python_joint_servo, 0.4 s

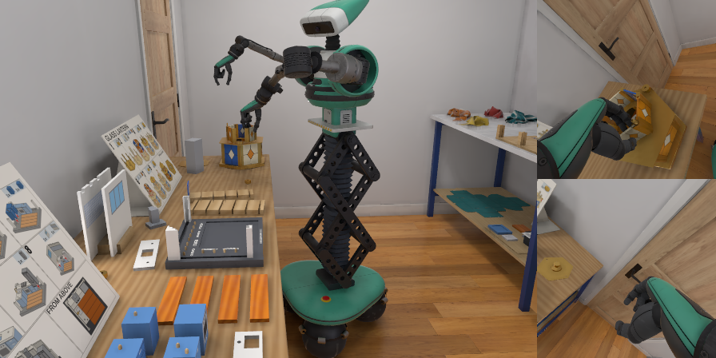R joints 105 100 -81 116 82 -77 25, 399 -451 340, 0 0 -100, 99 -15 0, 19, tips 15 24 124, 15 71 125, 6 43 74, -10 40 66, -22 39 59. L joints 102 25 -109 123 54 -51 63, 352 -81 165, 4 1 -100, -65 76 -2, 17, tips 15 -31 125, 24 -63 125, 6 -63 125, -9 -38 63, -22 -40 56. Torso joints 369. Base. Camera 822 1744 513, -27 -92 -30, -96 29 -2
right.servo_j([1.829, 1.749, -1.410, 2.030, 1.439, -1.347, 0.438])
right.gripper.move(0.019)
right.move_thumb(0.015, 0.024, 0.124)
right.move_index(0.015, 0.071, 0.125)
right.move_middle(0.006, 0.043, 0.074)
right.move_ring(-0.010, 0.040, 0.066)
right.move_little(-0.022, 0.039, 0.059)
left.servo_j([1.786, 0.445, -1.906, 2.144, 0.947, -0.896, 1.103])
left.gripper.move(0.017)
left.move_thumb(0.015, -0.031, 0.125)
left.move_index(0.024, -0.063, 0.125)
left.move_middle(0.006, -0.063, 0.125)
left.move_ring(-0.009, -0.038, 0.063)
left.move_little(-0.022, -0.040, 0.056)
torso.move(0.369)
base.move(0.000, 0.000, 0.000)

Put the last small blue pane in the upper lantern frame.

right.move_thumb(0.014, 0.023, 0.124)
right.move_middle(0.006, 0.044, 0.074)
right.move_little(-0.021, 0.039, 0.059)
left.servo_j([1.790, 0.449, -1.904, 2.148, 0.952, -0.897, 1.100])
left.move_thumb(0.015, -0.030, 0.125)
left.move_index(0.024, -0.062, 0.125)
left.move_middle(0.007, -0.063, 0.125)
left.move_ring(-0.010, -0.040, 0.066)
left.move_little(-0.022, -0.040, 0.059)
